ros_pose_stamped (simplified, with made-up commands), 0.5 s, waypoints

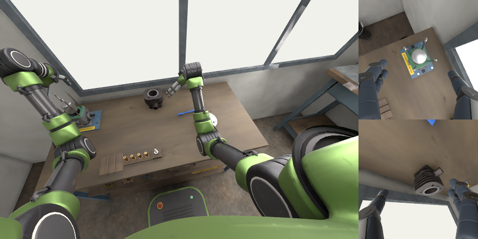R 718 -121 160, 28 50 -82, -75 65 14, 124, tips 0 -71 146, 12 70 147, -12 69 146. L 683 463 275, 18 33 -93, 88 -48 0, 124, tips 0 71 145, 12 -70 147, -12 -70 146. Base. Camera 106 -15 709, 56 -12 -82, -22 -98 0
right_pose: {position: {x: 0.7176, y: -0.1208, z: 0.1598}, orientation: {x: -0.378, y: 0.875, z: 0.184, w: 0.242}}
right_gripper: {position: 0.1238}
right_thumb: {thumb_x: 0.0000, thumb_y: -0.0711, thumb_z: 0.1458}
right_index: {index_x: 0.0115, index_y: 0.0702, index_z: 0.1466}
right_middle: {middle_x: -0.0115, middle_y: 0.0693, middle_z: 0.1464}
left_pose: {position: {x: 0.6825, y: 0.4628, z: 0.2753}, orientation: {x: -0.844, y: -0.501, z: -0.165, w: 0.100}}
left_gripper: {position: 0.1238}
left_thumb: {thumb_x: 0.0000, thumb_y: 0.0711, thumb_z: 0.1454}
left_index: {index_x: 0.0115, index_y: -0.0698, index_z: 0.1465}
left_middle: {middle_x: -0.0115, middle_y: -0.0699, middle_z: 0.1465}
base: {forward: 0.0000, left: 0.0000, turn_left: 0.000}

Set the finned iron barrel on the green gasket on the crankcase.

right_pose: {position: {x: 0.7471, y: -0.0392, z: 0.1556}, orientation: {x: -0.614, y: 0.783, z: 0.063, w: 0.076}}
right_gripper: {position: 0.1234}
right_thumb: {thumb_x: 0.0000, thumb_y: -0.0710, thumb_z: 0.1458}
right_index: {index_x: 0.0115, index_y: 0.0698, index_z: 0.1462}
right_middle: {middle_x: -0.0115, middle_y: 0.0697, middle_z: 0.1463}
left_pose: {position: {x: 0.7014, y: 0.4211, z: 0.2754}, orientation: {x: -0.898, y: -0.222, z: -0.317, w: 0.209}}
left_gripper: {position: 0.1234}
left_thumb: {thumb_x: 0.0000, thumb_y: 0.0710, thumb_z: 0.1454}
left_index: {index_x: 0.0115, index_y: -0.0695, index_z: 0.1465}
left_middle: {middle_x: -0.0115, middle_y: -0.0695, middle_z: 0.1465}
base: {forward: 0.0000, left: -0.0002, turn_left: 0.000}
